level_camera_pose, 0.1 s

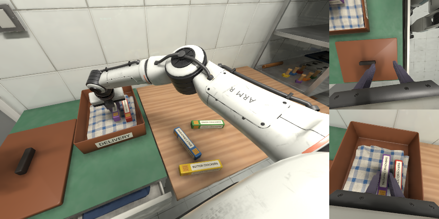R -262 443 469, -17 88 44, 93 -1 37, 31. L -463 315 111, 0 100 0, 43 0 -90, 66. Base. Head -25 44. Camera 497, 0 70 72, 100 0 0
R434611367483588544593499537031 L384579278500600500543500410066 B500500500 E500500

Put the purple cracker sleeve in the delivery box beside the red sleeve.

R434614367483588544593500537028
